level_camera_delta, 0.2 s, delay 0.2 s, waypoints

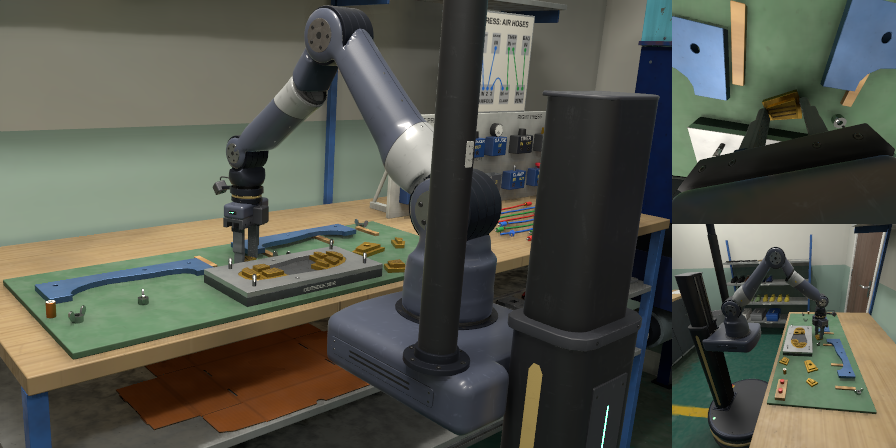R -174 421 1381, 0 100 0, 38 0 92, 46. Base. Camera 457, 1 24 97, 100 -4 0

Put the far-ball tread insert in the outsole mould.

R500500500500500499481 B500500500
